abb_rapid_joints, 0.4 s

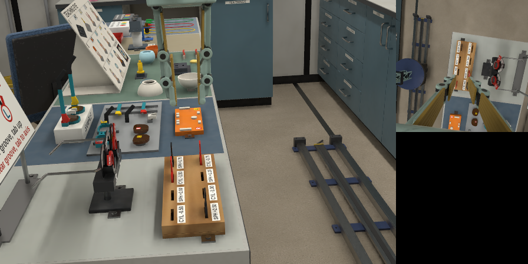R joints -19 36 94 0 50 109, 795 263 210, 0 0 -100, 100 0 0, 40. Torso joints 146. Camera 797 1207 512, -2 -92 -38, -100 4 -5
MoveAbsJ [-19.0,35.9,93.8,0.1,50.1,108.9], vmax, fine, tool0;
g_MoveTo 40.0;
Set_torso [146.4];

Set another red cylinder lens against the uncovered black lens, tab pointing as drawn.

Stop;
